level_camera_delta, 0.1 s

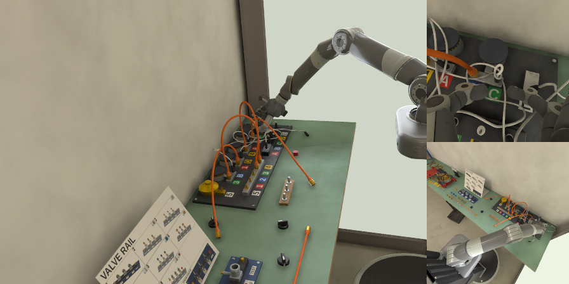R 122 955 1967, -62 78 8, 14 1 99, 31, tips 0 -29 158, 30 125 157, 0 26 160, -30 123 158. Base. Camera 1019, -6 46 89, 99 12 0

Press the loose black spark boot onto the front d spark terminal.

R518477499500500500499t500500500i500500500m500500500r500503497 B500500500
